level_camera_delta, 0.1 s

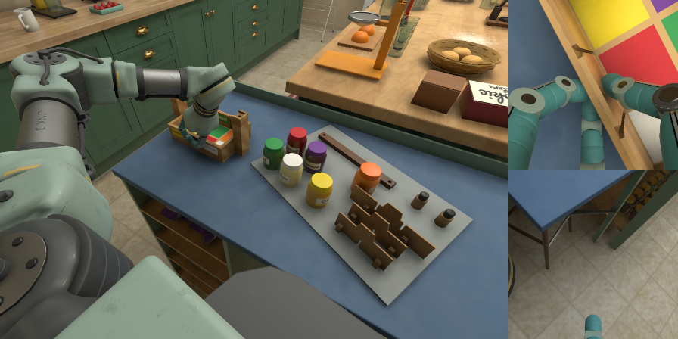R 507 322 -139, -2 57 82, 99 15 -8, 142, tips 0 -82 147, 71 41 147, -71 41 147. L -179 474 575, -38 88 27, 57 0 82, 4, tips 0 16 147, 7 -5 144, -4 -4 146. Base. Head 38 46. Camera 520, 0 72 69, 100 0 0

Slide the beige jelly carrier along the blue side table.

R500500499500500500500 L488500461500500501496t500484492i486509490m517511487 B500500500
